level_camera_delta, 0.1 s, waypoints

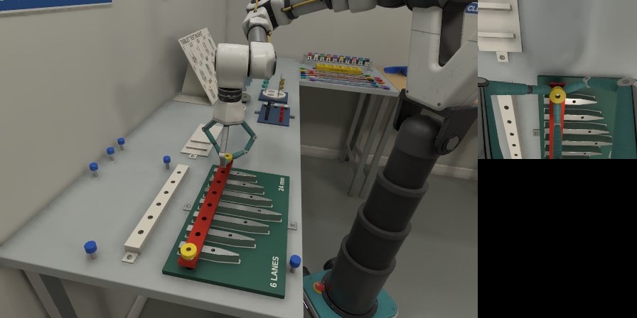R -6 445 657, 0 100 0, 79 0 -62, 24, tips 0 -18 167, 17 9 167, -16 9 167. Base. Camera 473, 4 54 84, 100 -7 0

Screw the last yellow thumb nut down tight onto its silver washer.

R500499499500620500485t500506497i494498497m505497497
